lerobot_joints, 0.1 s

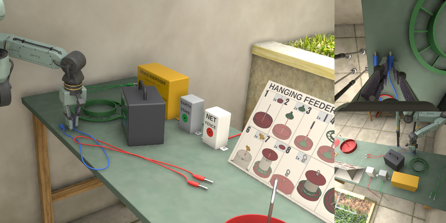R joints -74 99 92 138 -89 -89 -140, 558 65 804, 4 15 -99, 97 -25 0, 13. Torso joints 619. Base. Camera -262 -1076 1465, 70 58 -40, 65 -75 5
{"j1.pos": -74.1, "j2.pos": 99.3, "j3.pos": 91.8, "j4.pos": 138.0, "j5.pos": -89.1, "j6.pos": -88.6, "j7.pos": -139.6, "grip.pos": 11, "t1.pos": 618.7, "forward.pos": 0.0, "left.pos": 0.0, "turn_left.pos": 0.0}

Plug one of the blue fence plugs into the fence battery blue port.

{"j1.pos": -73.1, "j2.pos": 101.6, "j3.pos": 87.7, "j4.pos": 138.0, "j5.pos": -93.1, "j6.pos": -89.7, "j7.pos": -136.8, "grip.pos": 0, "t1.pos": 617.9, "forward.pos": 0.0, "left.pos": 0.0, "turn_left.pos": 0.0}
